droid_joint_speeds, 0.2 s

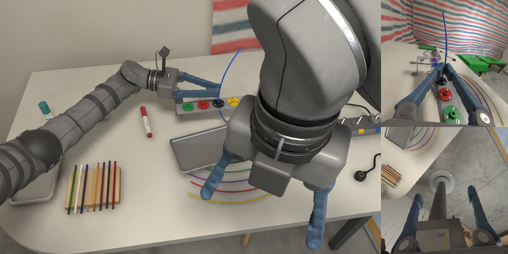R joints 109 33 -73 125 -106 127 -131, 327 -94 1165, 0 0 -100, 5 -100 0, 124. L joints 45 26 -27 52 -81 78 -106, 719 158 959, 35 -93 -8, -93 -36 6, 0. Camera 141 -109 1510, 57 35 -74, 51 -86 -2

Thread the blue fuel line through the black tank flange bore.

[0.00, 0.00, 0.00, 0.00, 0.00, 0.00, 0.00, 0.00, 0.00, 0.00, 0.00, 0.00, 0.00, 0.00, 0.00, 0.76]
